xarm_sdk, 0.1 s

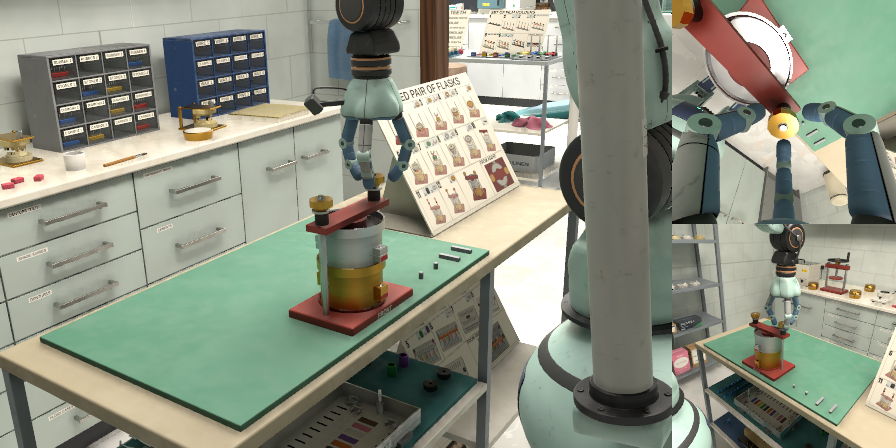R 371 -57 206, 0 0 -100, 37 -93 0, 45, tips 0 -31 146, 26 15 146, -27 15 147. Base. Camera -246 839 499, 58 -75 -32, -80 -60 -4
arm.set_servo_cartesian([370.5, -56.6, 206.4, 179.9, -0.1, 21.7])
arm.set_gripper_position(272)
arm.move_thumb(0.0, -30.6, 146.4)
arm.move_index(26.3, 15.3, 146.5)
arm.move_middle(-27.1, 15.3, 146.5)
base.move(0.0, 0.0, 0.0)

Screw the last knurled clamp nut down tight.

arm.set_servo_cartesian([370.5, -56.6, 206.5, 179.9, -0.1, 49.7])
arm.set_gripper_position(269)
arm.move_thumb(0.0, -31.0, 146.4)
arm.move_index(26.5, 15.4, 146.5)
arm.move_middle(-26.7, 15.2, 146.4)
base.move(-0.1, 0.0, 0.0)
